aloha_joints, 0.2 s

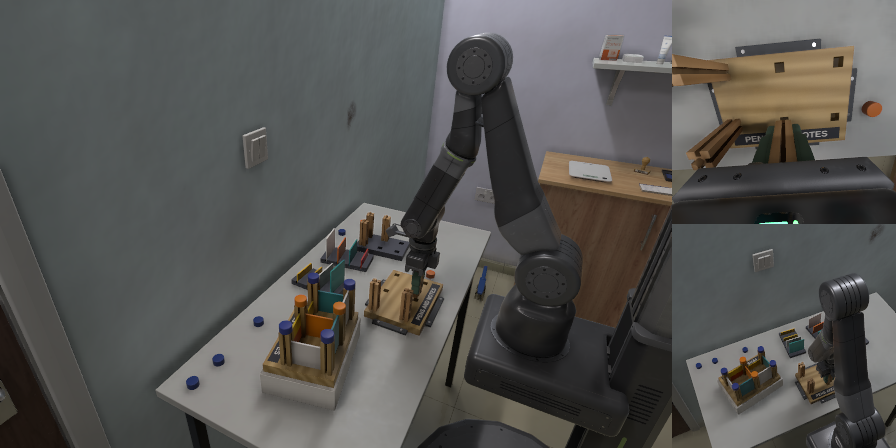R joints 2 35 124 0 22 -2, 346 -75 68, 0 0 -100, -1 -100 0, 23. Torso joints 463. Base. Camera 121 838 747, 41 -78 -47, -89 -46 1
[0.034, 0.604, 2.164, 0.005, 0.376, -0.033, 0.20, 0.463, 0.000, 0.000, 0.000]

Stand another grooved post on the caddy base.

[0.035, 0.626, 2.166, 0.005, 0.352, -0.034, 0.00, 0.463, 0.000, 0.000, 0.000]
